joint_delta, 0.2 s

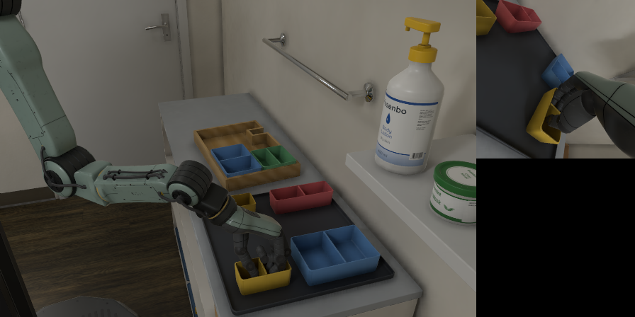R joints 49 13 94 17 -67 -49, 514 -416 47, 2 -29 -96, 99 -11 6, 20, tips 20 36 149, 31 76 150, 8 75 150, -13 48 79. Torso joints 656. Base. Camera 226 -994 686, 33 81 -49, 92 -38 -1

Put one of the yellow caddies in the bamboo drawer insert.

R500499501501501499498t500501500i500498500m500498500r500500500 B500500500
